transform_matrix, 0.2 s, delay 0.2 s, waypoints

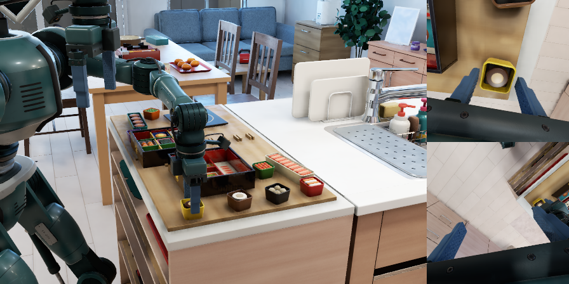R 391 -273 359, 0 0 -100, 0 100 0, 110. L 522 -95 52, 0 0 -100, 43 -90 0, 60. Base. Camera 750 -1057 590, -17 92 -37, 98 18 0
right matrix: -1.000 0.000 0.000 0.391 0.000 1.000 0.000 -0.273 0.000 0.000 -1.000 0.359; gripper: 0.110
left matrix: 0.901 0.433 0.000 0.522 0.433 -0.901 0.004 -0.095 0.002 -0.004 -1.000 0.052; gripper: 0.060
base: 0.000 0.000 0.000

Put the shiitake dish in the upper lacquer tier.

right matrix: -1.000 0.000 0.000 0.392 0.000 1.000 0.000 -0.273 0.000 0.000 -1.000 0.360
left matrix: 0.905 0.426 0.006 0.522 0.426 -0.905 -0.002 -0.095 0.005 0.004 -1.000 0.050; gripper: 0.034
